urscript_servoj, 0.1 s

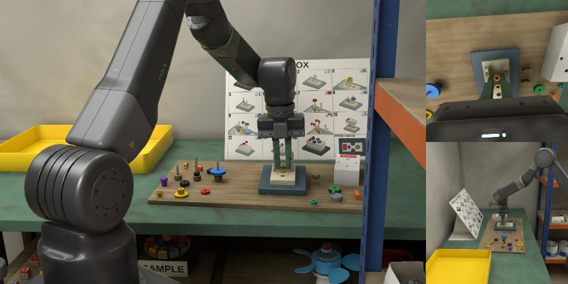R joints -8 50 72 -3 57 -19, 647 8 57, 2 -4 -100, 48 -87 5, 14. Torso joints 440. Base. Camera -322 -582 467, 73 61 -30, 63 -77 -4
servoj([-0.1416, 0.8774, 1.2598, -0.0544, 0.9883, -0.3356])
rq_move(222)
set_torso([0.440])
set_base([0.000, 0.000, 0.0000])

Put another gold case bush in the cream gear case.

servoj([-0.1249, 0.8896, 1.2319, -0.0050, 1.0188, -0.3787])
rq_move(255)
set_base([0.000, 0.000, 0.0003])
